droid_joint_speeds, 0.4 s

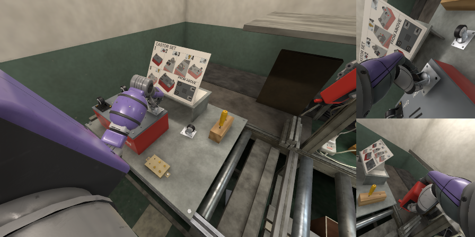R joints 102 44 -76 82 91 -48 -2, 615 -122 467, 27 22 -94, 72 60 35, 35, tips 17 20 125, 23 71 126, 6 70 125, -10 44 56. L joints 26 31 18 94 16 -76 -28, 470 511 200, -1 45 -89, -100 5 4, 25, tips 18 -26 124, 23 -66 125, 5 -65 125, -10 -43 56. Torso joints 528. Base. Head 37 44. Camera 84 50 649, 58 44 -69, 60 -80 0

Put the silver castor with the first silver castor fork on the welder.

[0.00, 0.00, 0.00, 0.00, 0.00, 0.00, 0.00, 0.79, 0.000, 0.000, 0.000, 0.000, 0.000, 0.000, 0.000, 0.000, 0.000, 0.000, 0.000, 0.000, -0.01, 0.00, -0.01, -0.04, 0.02, 0.04, -0.04, 0.90, 0.000, 0.000, 0.000, 0.000, 0.000, 0.000, 0.000, 0.000, 0.000, 0.000, 0.000, 0.000, 0.000, 0.000, 0.000, 0.000, 0.00, 0.00]
